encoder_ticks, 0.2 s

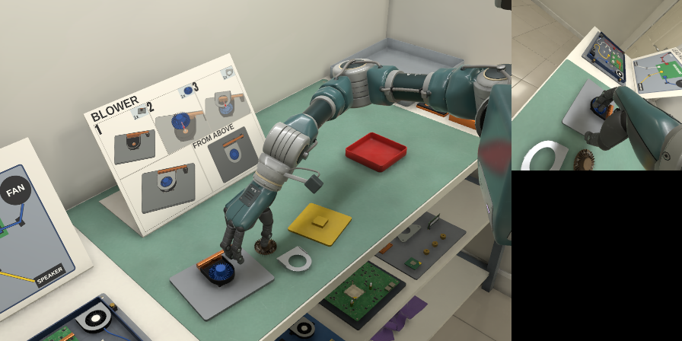R joints 74 37 -82 108 -119 58 -152, 527 28 66, 1 1 -100, 68 73 1, 50, tips 15 15 124, 24 80 125, 7 80 125, -10 40 63, -22 40 57. Torso joints 676. Base. Camera 352 823 832, 16 -80 -58, -99 -16 -5
2894,2465,1117,3279,688,2713,317,50,15,15,124,24,80,125,7,80,125,-10,40,63,-22,40,57,676,0,0,2048

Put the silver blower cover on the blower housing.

2875,2542,1116,3391,667,2723,359,74,15,2,124,24,91,125,7,92,125,-10,40,65,-22,40,59,676,0,0,2048
